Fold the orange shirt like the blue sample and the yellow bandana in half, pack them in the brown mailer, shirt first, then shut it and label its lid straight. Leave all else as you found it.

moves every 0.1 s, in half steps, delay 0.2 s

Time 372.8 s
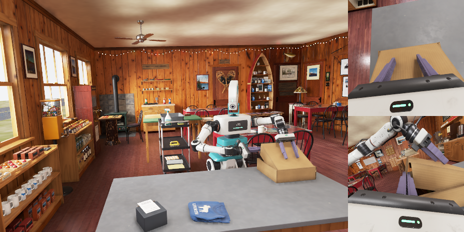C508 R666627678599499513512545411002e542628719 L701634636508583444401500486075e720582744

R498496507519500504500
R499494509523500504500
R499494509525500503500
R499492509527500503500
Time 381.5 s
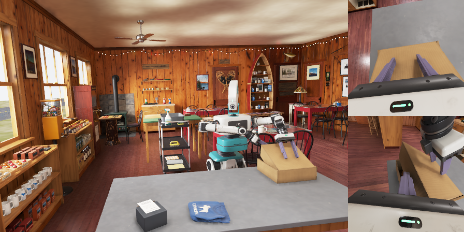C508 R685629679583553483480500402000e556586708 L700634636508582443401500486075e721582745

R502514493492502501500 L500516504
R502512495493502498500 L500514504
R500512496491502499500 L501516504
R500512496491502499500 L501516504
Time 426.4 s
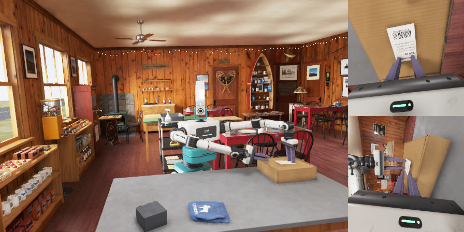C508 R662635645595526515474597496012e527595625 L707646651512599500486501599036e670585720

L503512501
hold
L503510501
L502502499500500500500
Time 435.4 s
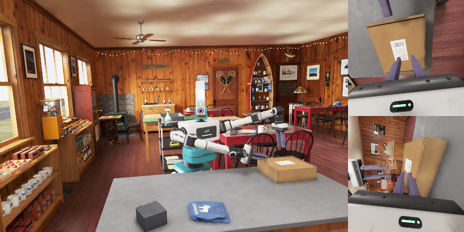C508 R659634644595526516474597496012e524594624 L694619661509599492486510599036e674575737

L505486507
L501496502
hold
hold
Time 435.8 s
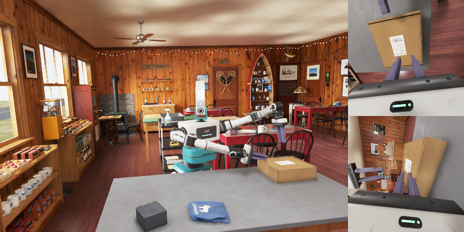C508 R659634644595526516474597496012e524594624 L697612665512599488487513598036e675574741

R486492497500502500540 L497496508500500500540
R470482494500504500540 L491490516500500500540
R453472490500504500540 L485482527499500498540
R441466486500506500540 L479478534500500500540
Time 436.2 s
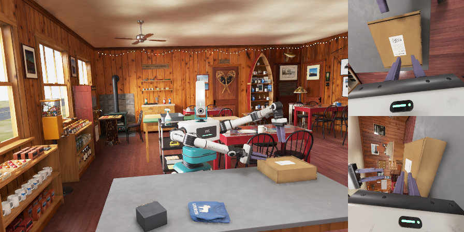C508 R657633643595526515474597497012e523592624 L696612666512599489487513598036e675574741

R436464484500506500540 L477476536500500500540
R437462486500506500540 L480478538500500500540
R437462486501508502540 L479478536501500502540e499490530
R435462486501508502540 L477476536503500501536e496484529
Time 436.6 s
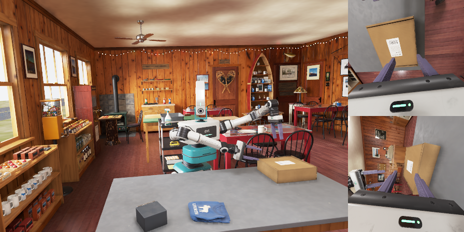C508 R644626640596526510474597498073e512580624 L692607673512599488487513598081e676573748

R435462486500506500526 L478476538e495482532
R439464485500506500500 L479478536e495484532
R451472489500506500500 L483482528e495486526
R465480492 L488488519e496490517
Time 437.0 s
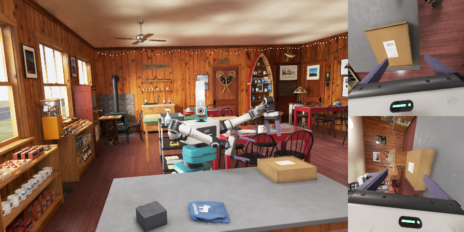C508 R629617637596526505474597499128e499569626 L687602681512599489487513598128e675570755

R483490494 L495496510e497496510
hold
L500500500
hold
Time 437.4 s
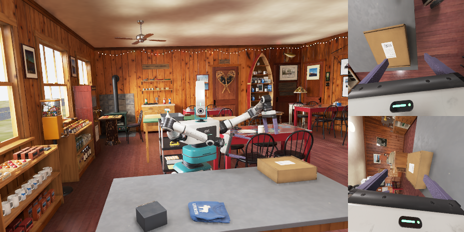C508 R623613636597526503474597500128e490565628 L685600685512599489487513598128e674568759

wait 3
R498498501
hold
R500500500
hold
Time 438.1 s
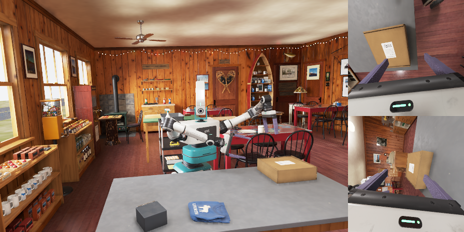C508 R623613636597526503474597500128e489565628 L685600685512599489487512598128e674568759

hold
hold
hold
hold
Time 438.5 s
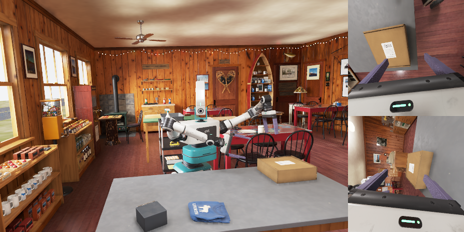C508 R623613636597526503474597500128e489565628 L685600685512599489487512598128e674568759

hold
hold
hold
hold
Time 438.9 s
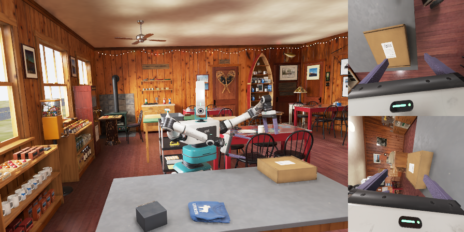C508 R623613636597526503474597500128e489565628 L685600685512599489487512598128e674568759

done
